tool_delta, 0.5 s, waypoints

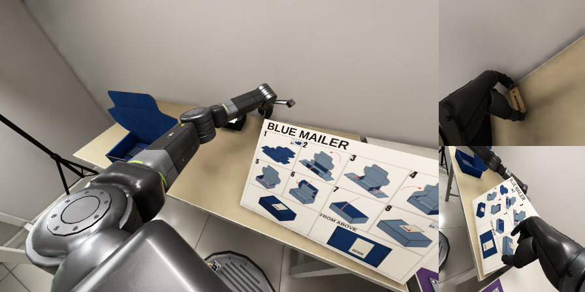R 366 297 9, -9 97 20, -37 -22 90, 32, tips 15 14 125, 15 79 126, 6 43 75, -10 40 66, -22 39 60. L 218 487 633, 1 100 2, -40 3 -92, 75, tips 15 -4 127, 23 -95 127, 6 -92 126, -10 -40 64, -21 -39 58. Base. Head 38 42. Camera 1314, -5 73 69, 100 7 0

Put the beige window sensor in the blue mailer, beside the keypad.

R500500500500500500501t500501500i500500500m500500500r500500499l500501499 L499501514498500500510t500505499i501498498m500495499r500501502l500500502 B500500500 E499500
